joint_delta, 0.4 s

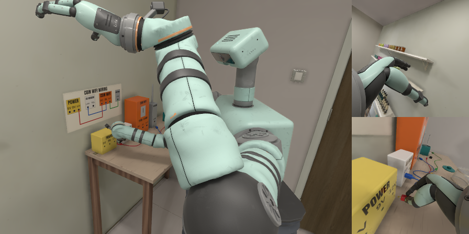R joints 38 16 13 67 -1 -113 159, 554 -484 57, 44 -30 -85, -56 -83 0, 0, tips 9 34 103, 14 49 105, 5 38 53. L joints 83 81 -21 125 73 -89 150, 472 214 664, 77 -61 -19, -63 -68 -38, 81, tips 13 10 103, 18 -89 104, 3 -89 105. Torso joints 278. Base. Camera 283 644 641, -5 -94 -33, -100 3 7

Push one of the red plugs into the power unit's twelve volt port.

R509509499479500513498500t501506498i501492497m500500500 B500500500
